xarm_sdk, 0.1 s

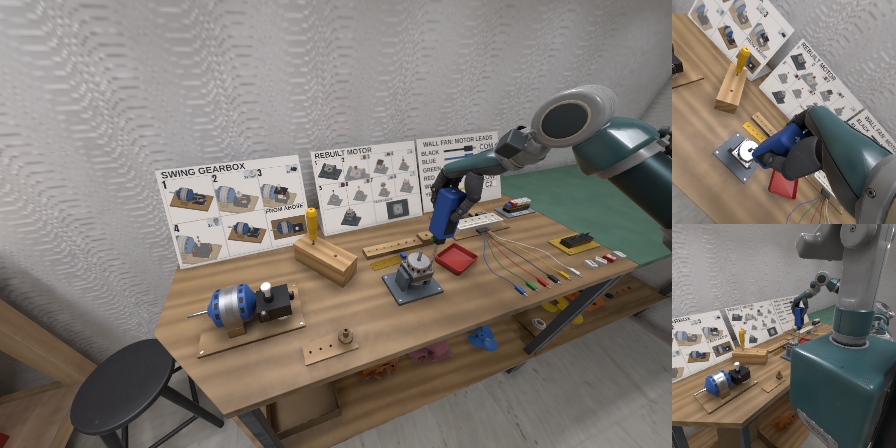R 499 -318 1107, 0 2 -100, 91 41 1, 32, tips 29 25 124, 18 74 126, 2 70 125, -12 63 121, -27 67 109. Base. Head -9 36. Camera 139 -19 1362, 80 -12 -59, -16 -99 0
arm.set_servo_cartesian([499.4, -318.0, 1107.3, 179.5, -1.3, 114.1])
arm.set_gripper_position(287)
arm.move_thumb(28.7, 24.6, 123.8)
arm.move_index(17.9, 73.9, 125.7)
arm.move_middle(2.3, 70.0, 125.0)
arm.move_ring(-12.4, 63.2, 120.8)
arm.move_little(-27.2, 67.5, 109.0)
base.move(0.0, 0.0, 0.0)
head.move(-9.0, 36.0)

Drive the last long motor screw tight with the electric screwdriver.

arm.set_servo_cartesian([500.3, -319.2, 1106.7, 179.8, -1.5, 113.8])
arm.set_gripper_position(155)
arm.move_thumb(20.7, 59.6, 109.8)
arm.move_index(19.6, 46.2, 116.8)
arm.move_middle(4.0, 59.2, 120.9)
arm.move_ring(-11.4, 62.2, 120.8)
arm.move_little(-27.1, 67.3, 109.0)
base.move(-0.1, -0.1, 0.0)
